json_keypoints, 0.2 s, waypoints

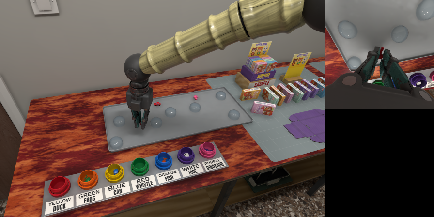R 798 3 76, 1 -1 -100, -55 -83 0, 12. Camera 238 147 647, 70 -29 -66, -35 -94 3
{"arm": {"points": [796.9, 3.8, 196.4, 806.5, 15.9, 76.3, 788.9, -10.5, 76.5]}}

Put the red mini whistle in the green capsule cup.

{"arm": {"points": [701.6, 40.9, 195.3, 705.4, 49.6, 75.2, 697.3, 30.8, 75.3]}}
